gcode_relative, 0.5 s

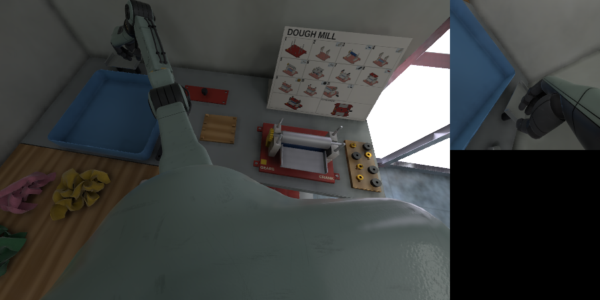R 925 118 900, 35 -7 -93, 50 85 13, 18, tips 19 38 149, 31 75 149, 9 75 150, -13 49 80. Base. Camera 90 -22 1410, 43 -15 -89, -34 -94 0

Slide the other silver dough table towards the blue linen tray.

G91 G1 X1.1 Y2.4 Z-15.7 A4.3 B5.9 C-3.5 S18.6
